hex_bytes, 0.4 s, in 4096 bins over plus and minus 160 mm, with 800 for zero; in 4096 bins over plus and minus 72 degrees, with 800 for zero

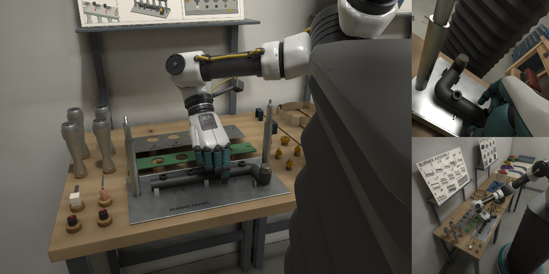R 24 366 568, 7 100 -4, 27 -6 -96, 25, tips 15 19 124, 15 74 125, 6 43 74, -10 41 65, -22 40 58. Base. Camera 393, -1 44 90, 100 2 0

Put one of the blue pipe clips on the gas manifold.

8157EA6FA8027FA82BBEC8008008008008008008008008008007FF80C8077FA80F800800800
